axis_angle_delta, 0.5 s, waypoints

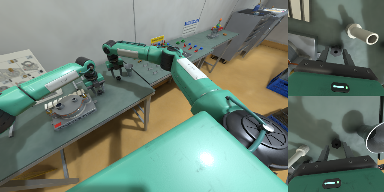R 748 -142 52, 0 0 -100, -2 -100 0, 48. L 667 19 28, 0 0 -100, 19 -98 0, 48. Base. Camera 125 -37 522, 56 -31 -77, -48 -88 0

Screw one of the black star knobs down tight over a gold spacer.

right position: 0.0 0.0 0.0
left position: -0.1 0.0 0.0; rotation: 0.39 0.91 0.12 0.2; gripper: 2.2
base: 0.0 0.0 0.0
